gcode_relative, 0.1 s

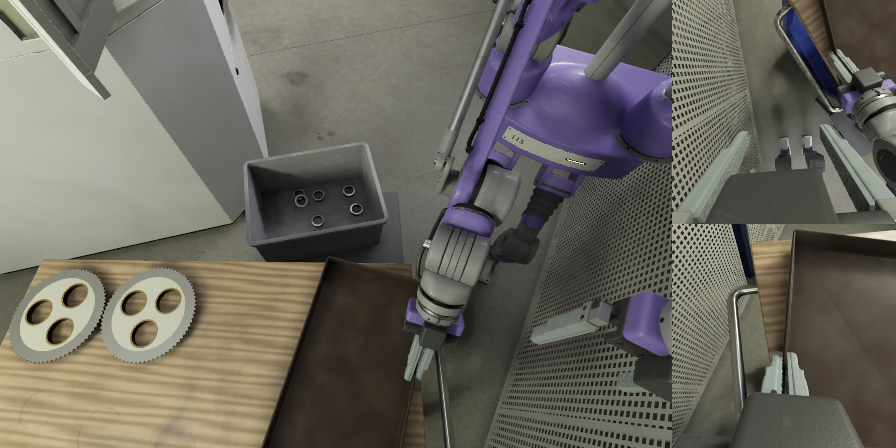R 678 -74 802, 59 16 -79, 26 -97 -1, 4. L 591 51 1011, 0 0 -100, 0 -100 0, 80. Camera 753 -148 1402, -37 -28 -89, -53 85 -5

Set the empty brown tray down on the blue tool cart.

T1 G91 G1 X-0.3 Y0.3 Z-0.3 A-0.2 B0.2 C0.0 S0.0
